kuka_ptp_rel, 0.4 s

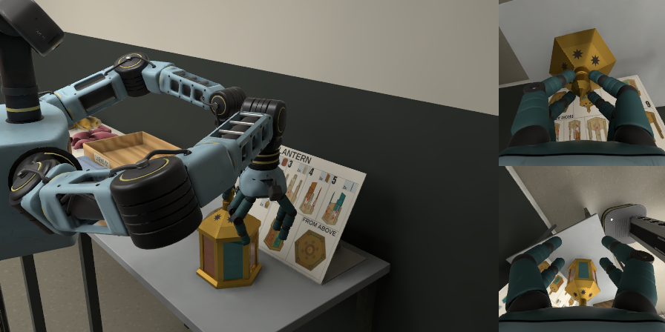R joints 127 66 -113 112 -73 95 54, 427 -291 271, 0 0 -100, -98 18 0, 55, tips 18 -36 131, 19 36 131, -19 36 131, -19 -36 131. L joints 113 10 -108 80 -65 82 158, 481 -6 232, 0 0 -100, -6 100 0, 18, tips 19 17 131, 19 -17 131, -19 -17 131, -19 17 131. Torso joints 699. Base. Camera 61 -1004 704, 40 84 -35, 90 -43 1

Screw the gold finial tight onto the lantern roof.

R: GRIP(56.2)
L: PTP_REL {A1 -0.15, A2 -0.14, A3 -0.06, A4 -0.21, A5 -0.06, A6 -0.07, A7 -0.07}
L: GRIP(3.9)
L: SET_thumb({thumb_x 0.0, thumb_y -8.7, thumb_z 0.0})
L: SET_index({index_x 0.0, index_y 6.5, index_z 0.2})
L: SET_middle({middle_x 0.0, middle_y 7.2, middle_z 0.2})
L: SET_ring({ring_x 0.0, ring_y -6.1, ring_z 0.3})
